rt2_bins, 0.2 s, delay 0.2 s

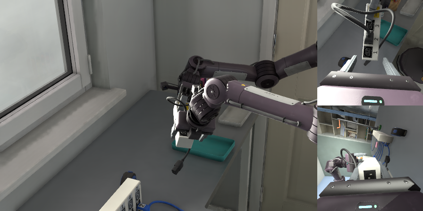R 601 150 981, -3 99 -16, 27 -14 -95, 45. L 545 276 979, 35 -51 -79, -92 -32 -20, 79. Camera 287 1431 1690, 26 -85 -45, -96 -27 -4

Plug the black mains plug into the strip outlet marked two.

0 128 128 128 128 128 128 172 128 128 128 128 128 128 72
